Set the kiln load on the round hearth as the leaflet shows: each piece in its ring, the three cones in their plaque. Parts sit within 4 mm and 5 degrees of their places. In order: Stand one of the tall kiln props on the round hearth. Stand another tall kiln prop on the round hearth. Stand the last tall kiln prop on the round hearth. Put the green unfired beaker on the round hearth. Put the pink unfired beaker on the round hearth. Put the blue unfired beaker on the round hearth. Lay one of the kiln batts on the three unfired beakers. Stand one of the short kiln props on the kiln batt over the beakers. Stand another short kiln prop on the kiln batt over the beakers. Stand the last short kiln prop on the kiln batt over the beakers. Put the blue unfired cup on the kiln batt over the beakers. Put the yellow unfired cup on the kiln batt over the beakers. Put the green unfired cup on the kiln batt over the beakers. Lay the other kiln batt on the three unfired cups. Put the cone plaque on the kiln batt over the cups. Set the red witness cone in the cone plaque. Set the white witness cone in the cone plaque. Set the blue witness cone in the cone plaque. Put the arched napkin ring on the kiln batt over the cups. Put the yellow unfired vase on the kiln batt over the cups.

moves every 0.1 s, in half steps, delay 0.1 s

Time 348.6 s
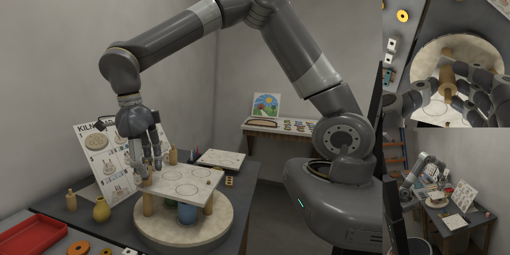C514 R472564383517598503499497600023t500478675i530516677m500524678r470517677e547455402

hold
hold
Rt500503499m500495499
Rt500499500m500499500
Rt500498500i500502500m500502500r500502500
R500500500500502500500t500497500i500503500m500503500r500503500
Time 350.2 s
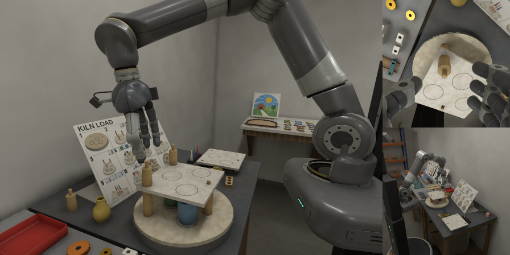C514 R469549384516599504490497600073t500451676i530547678m500547678r470547678e551452398

R454510508500450500500e461528514
R450522501500444500500
R447534496500444500500
R442540492500444500500
R433546496500442500500
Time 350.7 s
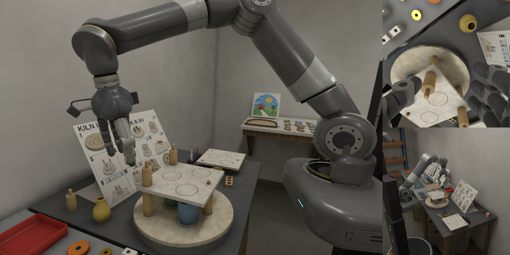C514 R456554384514598511444498583074t500451676i530547678m500547678r470547678e540460401

R420552505500444500500
R408556516498448501500e432568504
R399554528498450501500e431578503
R396552539499456502500e431586493
R399550542501462502500e436590484
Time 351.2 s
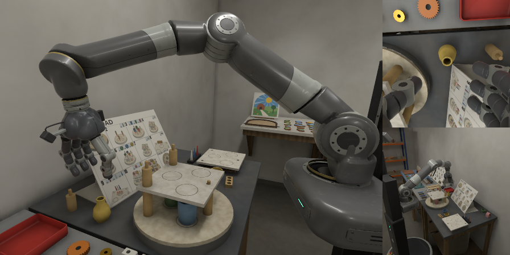C514 R431568388508598515410501544074t500451676i530547678m500547678r470547678e522478401

R407544542501466502500e443590480
R418540541501470502500
R433536537501476502500
R449534527501480502500
R467528520501488502500
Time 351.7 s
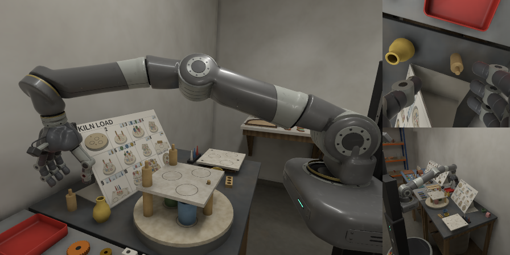C514 R409580399504598517401501517074t500451676i530547678m500547678r470547678e506503394

R482522512
R491510504
hold
R500498500499500502500
hold
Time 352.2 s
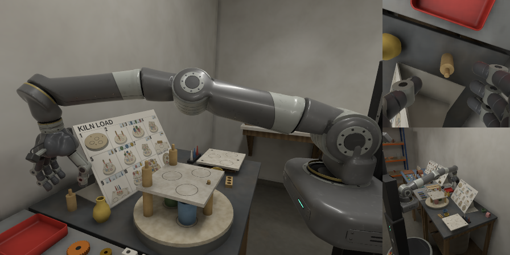C514 R406584401503598517401501513074t500451676i530547678m500547678r470547678e502513390

R499500502
hold
hold
R500516500t500504500i500496500m500496500r500496500
R500534500t500512500i500488500m500488500r500488500
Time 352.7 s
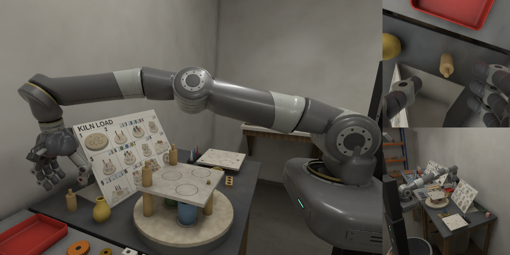C514 R406584401502599517401500513074t500451676i530547678m500547678r470547678e503512391

R500552500500498500500t500512500i500488500m500488500r500488500
R499556502t500512500i500488500m500488500r500488500
R500546500t500512500i500488500m500487500r500488500
R500532500t500512500i500488500m500487500r500488500
R500514500t500512500i500488500m500487500r500488500
